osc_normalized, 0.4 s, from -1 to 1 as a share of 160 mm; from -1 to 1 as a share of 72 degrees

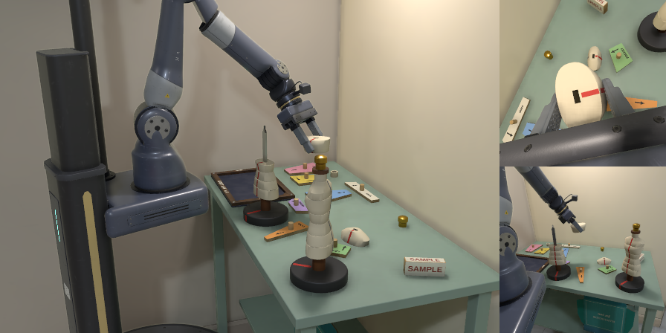R 412 -241 232, 21 -57 -80, -95 -32 -2, 56. Base. Camera -508 -1314 638, 52 79 -31, 83 -56 -2

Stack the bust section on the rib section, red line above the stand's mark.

[-0.222, 0.371, 0.386, 0.039, 0.004, -0.160, 0.09, 0.000, 0.000, 0.000]
